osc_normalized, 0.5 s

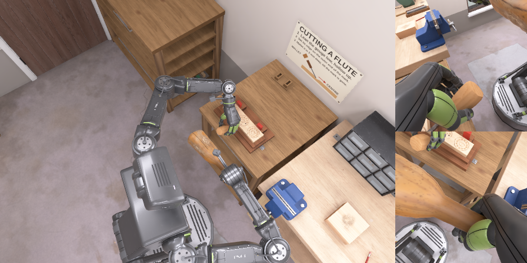R 311 34 1055, -45 8 -89, 87 26 -41, 0, tips 13 52 118, 20 41 121, 5 35 117, -11 44 118, -26 44 107. L 427 269 980, -38 -10 -92, -20 98 -3, 32, tips 15 -22 124, 20 -69 125, 3 -67 126, -12 -63 121, -27 -64 109. Base. Camera 107 -254 2278, 14 39 -91, 93 -37 -2

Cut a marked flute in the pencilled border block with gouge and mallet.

[0.450, 0.080, -0.263, -0.130, -0.101, -0.268, 1.00, 0.003, -0.007, 0.009, 0.002, -0.008, -0.004, 0.000, 0.000, 0.000, 0.000, 0.000, 0.000, 0.000, 0.000, 0.000, 0.007, 0.008, -0.005, 0.000, 0.000, 0.000, 0.66, 0.000, 0.000, 0.000, 0.000, 0.000, 0.000, 0.000, 0.000, 0.000, 0.000, 0.000, 0.000, 0.000, 0.000, 0.000, 0.000, 0.000, 0.000]
